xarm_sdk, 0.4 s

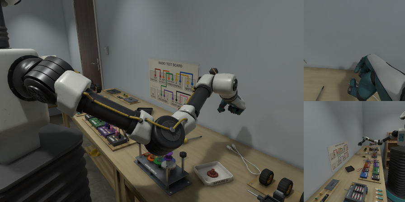R 575 -561 201, 36 36 -86, 71 -71 0, 8, tips 18 30 107, 18 63 108, 6 44 74, -10 40 66, -21 39 60. Base. Camera -326 -649 533, 85 43 -31, 44 -90 -3
arm.set_servo_cartesian([574.8, -561.0, 200.6, 179.9, -30.7, 45.1])
arm.set_gripper_position(74)
arm.move_thumb(17.6, 30.1, 106.5)
arm.move_index(17.8, 63.2, 107.7)
arm.move_middle(6.0, 43.7, 74.3)
arm.move_ring(-9.8, 40.2, 65.8)
arm.move_little(-21.4, 38.8, 59.6)
base.move(0.0, 0.0, 0.0)

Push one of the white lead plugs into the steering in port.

arm.set_servo_cartesian([575.1, -560.4, 200.9, 179.8, -30.6, 45.1])
arm.set_gripper_position(73)
arm.move_thumb(17.6, 30.0, 106.5)
arm.move_index(17.7, 63.1, 107.7)
arm.move_middle(5.9, 43.7, 74.2)
arm.move_ring(-9.9, 40.1, 65.6)
arm.move_little(-21.2, 38.8, 59.7)
base.move(-13.9, -58.3, 2.0)
